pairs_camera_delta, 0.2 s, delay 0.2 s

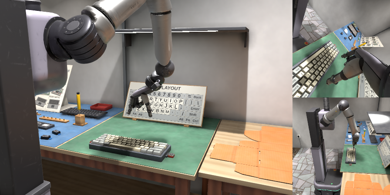R -27 60 989, 0 98 22, -92 -8 39, 54, tips 13 -6 104, 13 84 105, 5 37 63, -8 34 55. Base. Camera 421, -1 -97 -22

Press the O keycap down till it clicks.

position x=+0 y=+0 z=+0 grip=+5 thumb thumb_x=+0 thumb_y=-4 thumb_z=-1 index index_x=+0 index_y=+5 index_z=-2 middle middle_x=+0 middle_y=+0 middle_z=+0 ring ring_x=+0 ring_y=+0 ring_z=+0 | base forward=+0 left=+0 turn_left=+0.0
